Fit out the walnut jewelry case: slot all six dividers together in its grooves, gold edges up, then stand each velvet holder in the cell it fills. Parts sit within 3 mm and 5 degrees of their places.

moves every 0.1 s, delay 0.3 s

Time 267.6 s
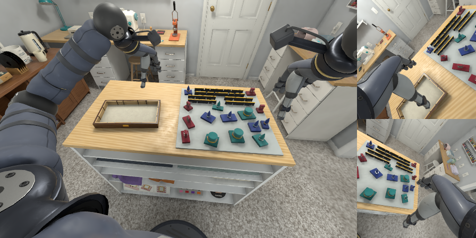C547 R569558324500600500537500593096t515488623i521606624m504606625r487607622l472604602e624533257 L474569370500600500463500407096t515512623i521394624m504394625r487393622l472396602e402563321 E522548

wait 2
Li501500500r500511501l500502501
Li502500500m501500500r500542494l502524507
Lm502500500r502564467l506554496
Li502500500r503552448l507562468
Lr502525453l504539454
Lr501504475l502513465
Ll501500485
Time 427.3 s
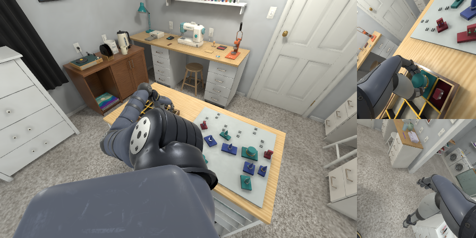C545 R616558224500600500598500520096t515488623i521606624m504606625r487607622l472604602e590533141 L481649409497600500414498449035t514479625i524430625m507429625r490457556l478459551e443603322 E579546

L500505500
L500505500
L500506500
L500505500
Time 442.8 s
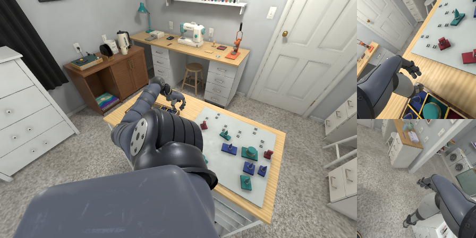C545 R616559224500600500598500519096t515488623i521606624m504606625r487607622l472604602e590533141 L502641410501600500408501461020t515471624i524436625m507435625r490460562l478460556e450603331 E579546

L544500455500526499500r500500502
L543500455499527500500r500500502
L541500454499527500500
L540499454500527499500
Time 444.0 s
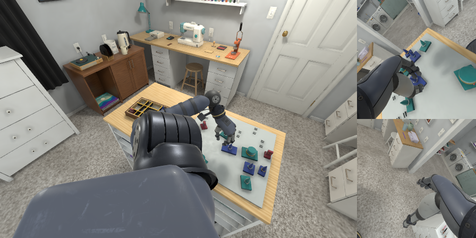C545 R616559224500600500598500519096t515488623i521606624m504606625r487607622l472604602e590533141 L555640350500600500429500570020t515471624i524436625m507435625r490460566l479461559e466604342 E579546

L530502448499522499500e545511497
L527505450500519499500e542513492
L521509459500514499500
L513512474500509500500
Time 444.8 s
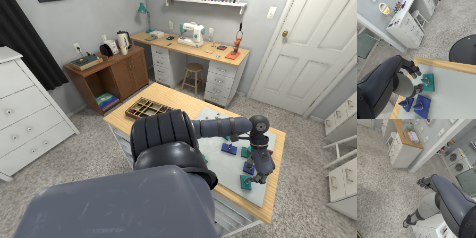C545 R616558224500600500598500519096t515488623i521606624m504606625r487607622l472604602e590533142 L577644312499600501477499597020t515471624i524436625m507435625r490460566l479461559e498611342 E579546

hold
L500505500
L500512500500499499500
L500516500
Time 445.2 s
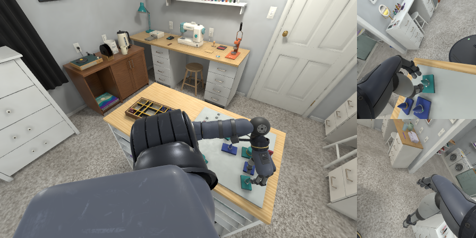C545 R616558224500600500598500520096t515488623i521606624m504606625r487607622l472604602e590533141 L577645311500600500478500598020t515471624i524436625m507435625r490460566l479461559e499611341 E579546

L499517500
L500515500
L500511500
L500506500
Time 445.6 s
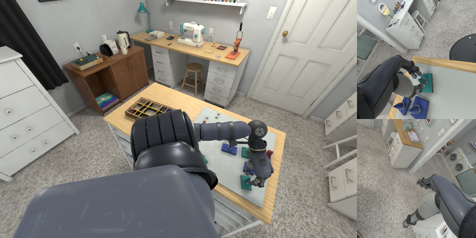C545 R616558224500600500598500520096t515488623i521606624m504606625r487607622l472604602e590533141 L577650311501600500477500597020t515471624i524436625m507435625r490460566l479461559e498612340 E579546

hold
hold
hold
Lt500495500i499504500m500505500
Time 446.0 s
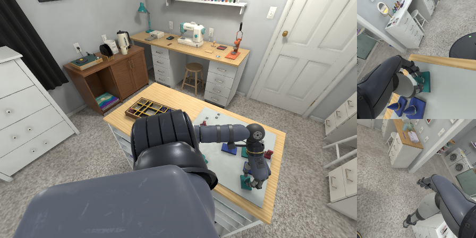C545 R616558224500600500598500519096t515488623i521606624m504606625r487607622l472604602e590533141 L577655311501600500477500597020t515471624i524436625m507435625r490460566l479461559e497613339 E579546

hold
Li500504500
Lt500496500i500505500m500505500
Lt500501500m500505500
Li500503500m499500500
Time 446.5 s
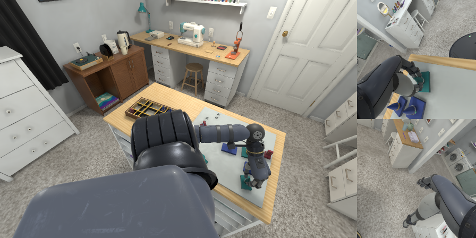C545 R616558224500600500598500519096t515488623i521606624m504606625r487607622l472604602e590533141 L577655311501600500477500597013t515467624i523439625m507439625r490460566l479461559e497613339 E579546

Lt500495498i500501499m499501499
Lt501488497i499501499m500502498r500499498l500499498
Lt501487497i499502499m500504498r500500497l501500497
Lt501492498l501500497
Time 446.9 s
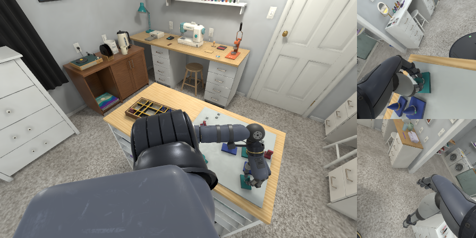C545 R616558224500600500598500520096t515488623i521606624m504606625r487607622l472604602e590533141 L577654311501600500477500597012t515469625i524442626m506441626r490460566l479461559e497613339 E579546

Lr500500497l501499497
Li499505498r500500497l501500498
Ll500500498
Lr500500497l500500498
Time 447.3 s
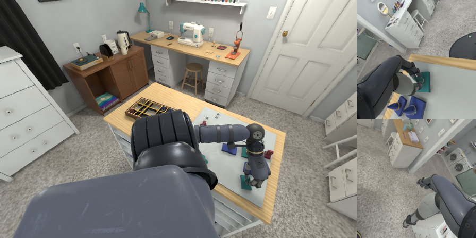C545 R616558224500600500598500520096t515488623i521606624m504606625r487607622l472604602e590533141 L577654311501600500477500597009t515465624i524440625m506441625r490460563l479461556e497613339 E579546

Lt501492498l500500498
L499495501r500499497l500499498
L498487503500499500500t501491497
L494479512500494500500l500499499
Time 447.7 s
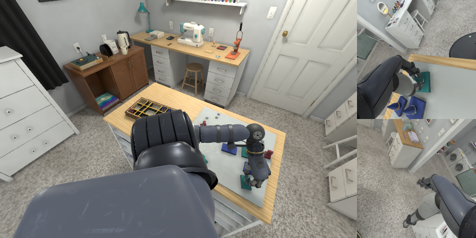C545 R616558224500600500598500520096t515488623i521606624m504606625r487607622l472604602e590533141 L577655311501600500477500597009t515466624i524441625m506441625r490460560l479460554e497613339 E579546

L487475526500488500500r499499499l500499499
L480476539500482500500m500505498e467486512
L476480546500477500500e459487507
L473486547500475500500t501490497i499505499r500499499l500499499e457488502
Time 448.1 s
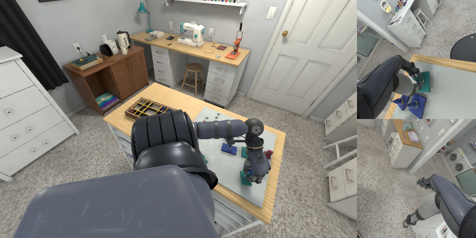C545 R616558224500600500598500520096t515488623i521606624m504606625r487607622l472604602e590533142 L575648315501600500471500596009t515465624i524441625m506441625r490459557l479459552e495611342 E579546

L473491545500474500500e458491497
L473494542500474501500r500499499e462496491
L474496540500474501500i499505498r500499499
L474498539501474500500
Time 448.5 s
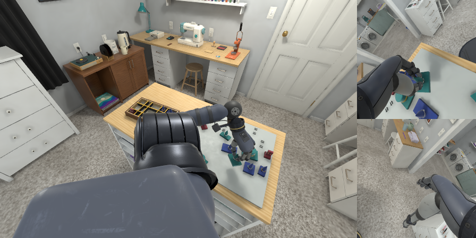C545 R616559224500600500598500520096t515488623i521606624m504606625r487607622l472604602e590533141 L565640334501600500440501580009t515465624i524441625m506441625r490458557l478458551e479606344 E579546

L473500537501474500500
L472501535500474500500
L471501534500474501500
L471500533500474501500
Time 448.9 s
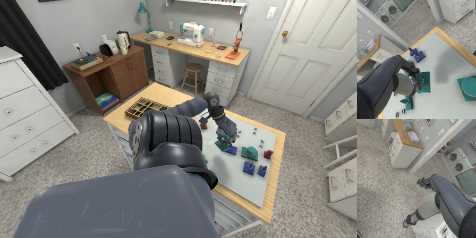C545 R616558224500600500598500520096t515488623i521606624m504606625r487607622l472604602e590533141 L553639352501600500414501551009t515465624i524441625m506441625r490457556l478458551e463605339 E579546

L472500531500474501500
L471501530501475500500
L470500529501475500500
L469500529500474501500
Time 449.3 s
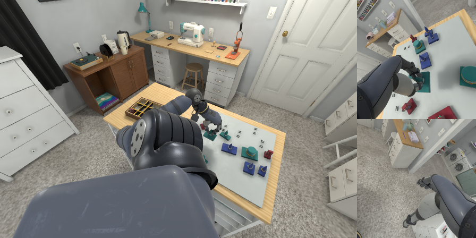C545 R616558224500600500598500520096t515488623i521606624m504606625r487607622l472604602e590533141 L540639367501600499401501513009t515465624i524441625m506441625r490457556l478458551e454606330 E579546

L469500528500474501500
L468500528501474500500
L467500527501474500500
L466500526500474500500
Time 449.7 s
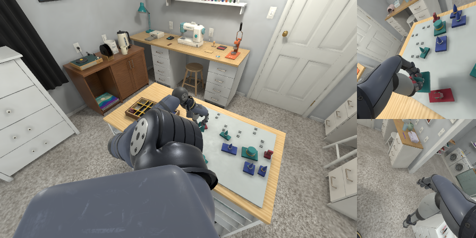C545 R616558224500600500598500520096t515488623i521606624m504606625r487607622l472604602e590533141 L527639380500600500403500474009t515465624i524441625m506441625r490457556l478458551e449608323 E579546

L464500526500474501500
L463500526500474501500
L462500526500474500500e503506493
L460500525501474500500e504506494
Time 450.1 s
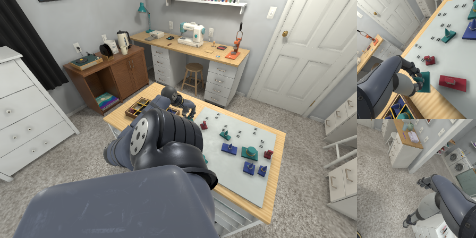C545 R616558224500600500598500520096t515488623i521606624m504606625r487607622l472604602e590533141 L512639391501600500421501439009t515465624i524441625m506441625r490457556l478458551e446609317 E579546

L457500525501474501500e503504497
L454500525500475501500
L452500524500475501500
L453503523500476501500
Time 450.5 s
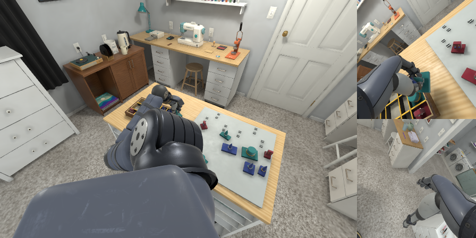C545 R616558224500600500598500520096t515488623i521606624m504606625r487607622l472604602e590533141 L494639403501600500451501413009t515465624i524441625m506441625r490457556l478458551e447611313 E579546

L457508521500479500500
L468514515501485500500
L484518507501493501500
L495515502500498501500
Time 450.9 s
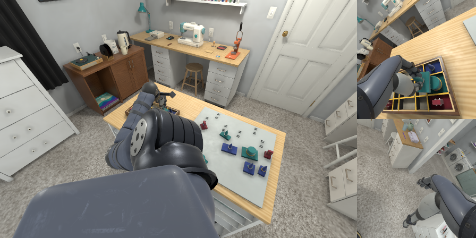C545 R616558224500600500598500520096t515488623i521606624m504606625r487607622l472604602e590533141 L474640413500600500486500401009t515465624i524441625m506441625r490457556l478458551e448611314 E579546

L500507500
hold
hold
hold
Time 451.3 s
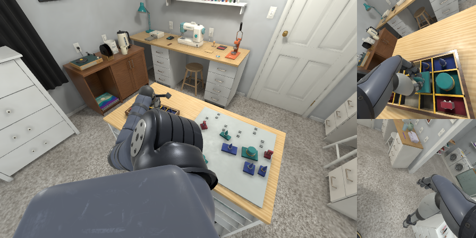C545 R616558224500600500598500519096t515488623i521606624m504606625r487607622l472604602e590533141 L467646416500600500496500400009t515465624i524441625m506441625r490457556l478458551e449612315 E579546

L501502499501500501500
L502505498502501501500
L501505498502501501500
L500504499
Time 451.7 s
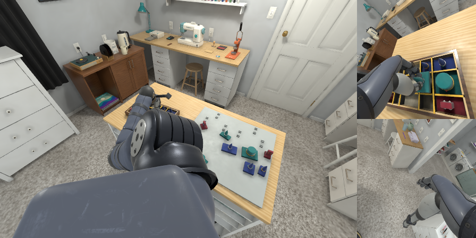C545 R616558224500600500598500519096t515488623i521606624m504606625r487607622l472604602e590533141 L467646416499600500496500400009t515465624i524441625m506441625r490457556l478458551e450613314 E579546

L500504500
L500505500
hold
hold
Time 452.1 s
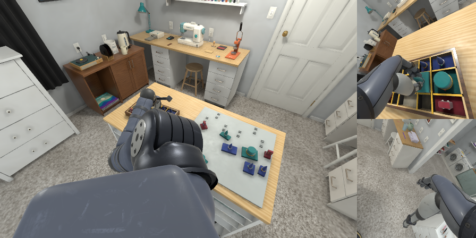C545 R616558224500600500598500520096t515488623i521606624m504606625r487607622l472604602e590533141 L467649415498600502495502400009t515465624i524441625m506441625r490457556l478458551e450614313 E579546

hold
L499501500
L499503500499499499500
L499505500
L500505501
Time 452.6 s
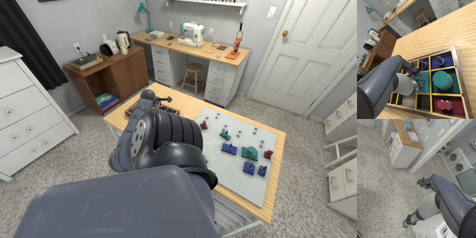C545 R616558224500600500598500520096t515488623i521606624m504606625r487607622l472604602e590533141 L467650415498600502495502400009t515465624i524441625m506441625r490457556l478458551e450614313 E579546

L500505500
L500505500
L500505500
L500505500
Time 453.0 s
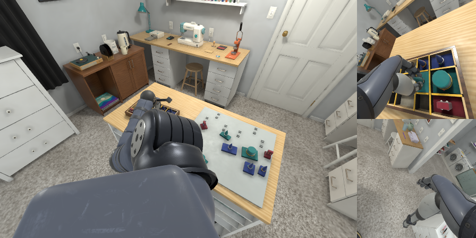C545 R616558224500600500598500520096t515488623i521606624m504606625r487607622l472604602e590533141 L467652415499600501496501400009t515465624i524441625m506441625r490457556l478458551e451614313 E579546

L500505500
L500505500
hold
L500501499
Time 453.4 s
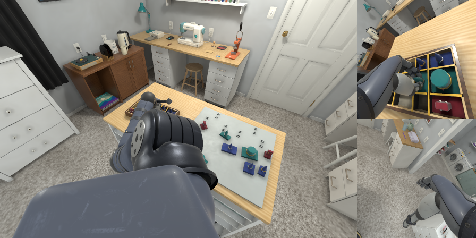C545 R616558224500600500598500520096t515488623i521606624m504606625r487607622l472604602e590533141 L467654415499600501496501400009t515465624i524441625m506441625r490457556l478458551e451615312 E579546

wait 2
Lt500495499i500502500m500503499
L500500500t500499500i500500501m500500501
Lt500502500i500499500m500498500
L500498500t500503500i500497500m500497500
L500491499t500504500i500496499m500496499
L500483499
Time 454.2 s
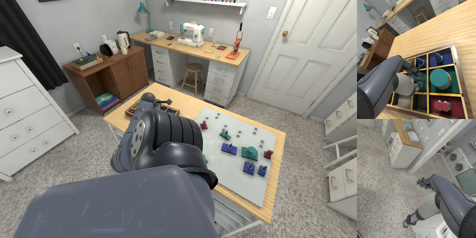C545 R616558224500600500598500519096t515488623i521606624m504606625r487607622l472604602e590533142 L467655415499600502496502400011t515466624i524440626m506441626r490457556l478458551e452615312 E579546

L505477498501502500500m500497500r500501504l500502503
L513475496500506500500t500501500r500501503
L527482492500513500500t500501500i500499500r500502507l501502506
L540491489500519500500r500501504l500500504
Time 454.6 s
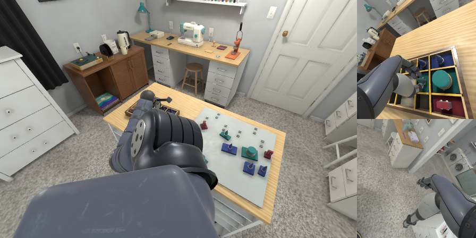C545 R616558224500600500598500519096t515488623i521606624m504606625r487607622l472604602e590533141 L467650415499600502496502400018t515470624i524436625m506437625r490457556l478458551e451614312 E579546

L545497487499523500500l501500503
L545499487499524500500r500500502l500500502
L543500488499525499500r500500502
L542500488499525499500r500500502l500500502
